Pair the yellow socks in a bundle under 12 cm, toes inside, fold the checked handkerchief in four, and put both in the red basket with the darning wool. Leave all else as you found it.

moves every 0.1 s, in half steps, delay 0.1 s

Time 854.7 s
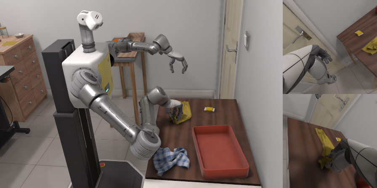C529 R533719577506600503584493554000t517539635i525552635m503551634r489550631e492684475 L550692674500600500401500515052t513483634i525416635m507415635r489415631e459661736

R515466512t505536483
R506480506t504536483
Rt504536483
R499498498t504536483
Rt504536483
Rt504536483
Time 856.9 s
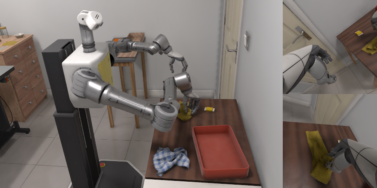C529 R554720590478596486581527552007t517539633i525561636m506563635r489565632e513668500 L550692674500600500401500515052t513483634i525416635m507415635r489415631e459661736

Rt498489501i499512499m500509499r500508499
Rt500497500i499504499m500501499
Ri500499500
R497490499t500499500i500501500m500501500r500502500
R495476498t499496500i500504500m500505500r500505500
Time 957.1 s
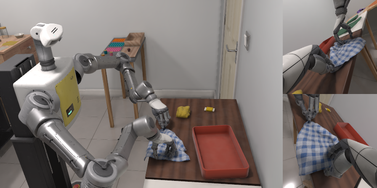C529 R511723502491599496588510546043t514521634i525579635m507580635r489581631e454666413 L516719557519594473444533576000t518453635i523444636m506448636r489449632e457665669

R534500488i500504500 L517498489t502479491
R516488492 L511498494t502479491
R501472497 Lt502479491
R488452502501500497500 L498498501502500499500t502479491
R478444504504500492500i500498500 L496496499t502479491
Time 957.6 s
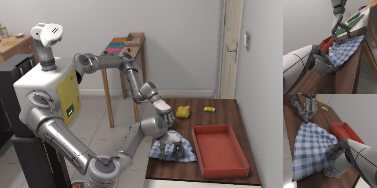C529 R518721500491599495588510546045t514521634i525583636m507581636r489581631e456663413 L520720555519595475443532576000t518453635i523444636m506448636r489449632e461665666

R461458504508498482500m500499500 Lt502479491
R444480505515496476500 Lt502479491
R436494506517494470500 Lt502479491
R433498509518494468500e428558466 Lt502479491
R433500509518494468500e422564473 Lt502479491
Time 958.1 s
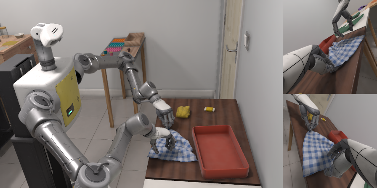C529 R509713502507600504588492548044t514521634i525581636m507580636r489581631e447667406 L520719555519595475443531576000t518453635i523444636m506448636r489449632e462664666

R437500508517494470500 Lt502479491
R449502506513496478500 Lt502479491
R465502504510496486500 Lt502479491
R482502504505498492500 Lt502479491
Lt502479491
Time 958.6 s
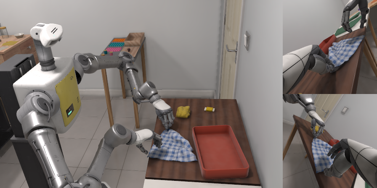C529 R496712504529594518581466549044t514521634i525581636m507580636r489581631e429681401 L520719555519595475443531576000t518453635i523444636m506448636r489449632e462664666

Lt502479491
Lt502479491
R496500499 Lt502479491
R489512500501504497500 Lt502479491
R485528499504508492500 L496498499t502479491
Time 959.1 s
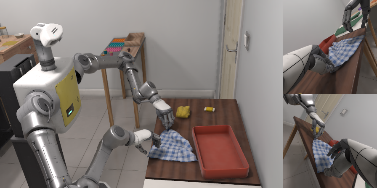C529 R496713505530594518580465548044t514521634i525581636m507580636r489581631e428682401 L520719555519595475443531576000t518453635i523444636m506448636r489449632e462664666

R483542500505512490500 L493498498t502479491
R481548500507512489500 L492498496500498500500t502479491
R486546503504508492500 L492500496t502479491
R492540501t500502500i500498500m500497500r500498500e472528510 L492498496t502479491
R497532499502500495500m500499500r500496500e479518506 L492498496t502479491
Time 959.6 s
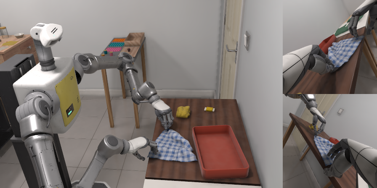C529 R493723505538591518581458540044t514521634i525581636m507580636r489581631e417696405 L519719554519595476442531575000t518453635i523444636m506448636r489449632e461665666

R497526497504500492500t500507499i500496499m500498499e470520505 L492498496t502479491
R492516496507500489500t500501500i500498500m500498500r500499500e458526507 L490500495500498500500t502479491
R490508497507500485500t500502500i500498500m500498500r500498500e450526508 L490498495t502479491
R490508495508500482500t500508498i500495499m500495499r500495500e442530510 L490498495t502479491
R490508495510500481500t500501500i500499500m500498499r500499500e439532514 L490498497t502479491
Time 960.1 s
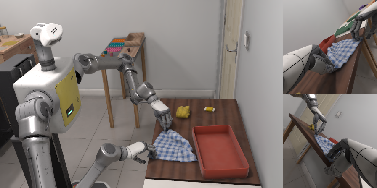C529 R492728505546586522577449538037t514525634i525577635m507579636r489577631e408701407 L517719553519595476441531575000t518453635i523444636m506448636r489449632e461667666

R490506495510500481500t500498500m500498499r500502500e437534519 L490500497500498500500t502479491
R492506496508500482500t499497501i500500501m500498500r500498500 L490498497t502479491
R492504496507500485500t500503501i500495500m500496500r500495500 L490498495t502479491
R492504496506500487500i500494500m500496501 L492498495t502479491
R495500498505500492500t501505500i500493499m500495500r500495500 L492498496t502479491
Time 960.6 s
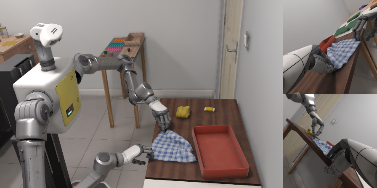C529 R490729504558576529568435534033t515528634i525576636m507577635r489572631e392709411 L515719553520595476441531574000t518453635i523444636m506448636r489449632e460668666

R497498497t501505500i500493500m500494500r500495500 L493498498500498500500t502479491
R497494497t501505499i500493499m500493499r500495500 L493500498t502479491
R497494499t501504500i500493499m500493499r500495500 Lt502479491
R497492499t501504500i500493499m500494499r500495500 L495498498t502479491
R497492499m500494499r500495500 L493498498t502479491
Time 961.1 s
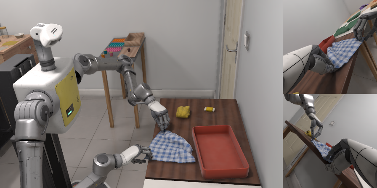C529 R490728504560574530566433533018t516534634i525566635m507570636r489565631e387711413 L514719552520595476440531574000t518453635i523444636m506448636r489449632e460669665

R499492498t501504500i500496500m500495500r500495500 Lt502479491
R500490500t501504500i500496500m500495500r500495500 Lt502479491
R501490502t501504500i500496500m500495500r500495500 Lt502479491
R501490502t501504500i500496500m500495500r500494500 Lt502479491
R503492501t501504500i500496500m500495500r500494500 Lt502479491
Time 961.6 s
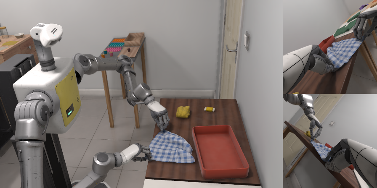C529 R490726504560574530567433533004t517540634i525560635m507562635r489557632e389710412 L513719552520595476440531574000t518453635i523444636m506448636r489449632e460669666

R503492501t501504500i500496500m500495500 Lt502479491
R501492502t501504500i500495500m500495500 Lt502479491
R500494500t501504500i499495500m500495500 Lt502479491
Rt501505500i499494499m500494500 Lt502479491
Rt501507499 Lt502479491
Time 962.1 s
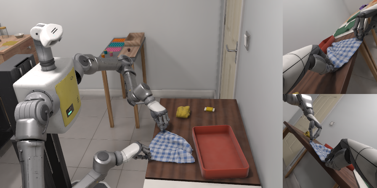C529 R491724504560574530567433533000t517543635i526556636m507555636r489552632e391710412 L513719552520595476440531574000t518453635i523444636m506448636r489449632e460669666

R498498501t501508497i499495498m499497498 Lt502479491
Rt502517494i497490496m499494496 Lt502479491
Rt503524491i496487495m499492496 Lt502479491
Rt503525490i496486494m499492496 Lt502479491
Rt503524490 Lt502479491
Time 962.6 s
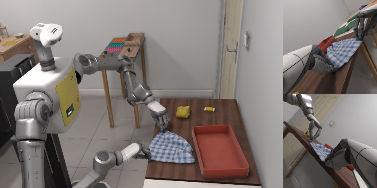C529 R491724504560574530566433533000t517544635i525554636m507553636r489552632e391710412 L513719552520595476440531574000t518453635i523444636m506448636r489449632e460669666

R500490500499500503500t503524490 L497492499501500502500t502479491
R504478499495500508500t503524490 L497482499503500503500t502479491
R510454498490500519500t503523491 L496462501508498505500t502479491
R516432498485500529500t503523491e637406448 L492440503512498510500t502479492
R519412500481498537500t503523491e665378455 L491422503516498514500t502479492
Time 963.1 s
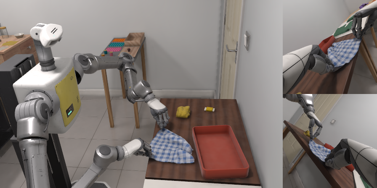C529 R493717504551582525574443536000t518545635i526554636m506553636r489552632e407699405 L513713552516597481438525574000t518453635i523444636m506448636r489449632e464661665

R519404500477498542500t503523491 L489414504518498515500t502479491
R513418502479498537500t503523491 L489428504516498514500t502479491
R506442504484496527500t503523491e599384492 L491448503512498509500t502479491
R502460506492496518500t503523491e587342488 L492466503508498505500t502479491
R505464502493498515500t503522491e583300487 L494470500506498506500t502479491
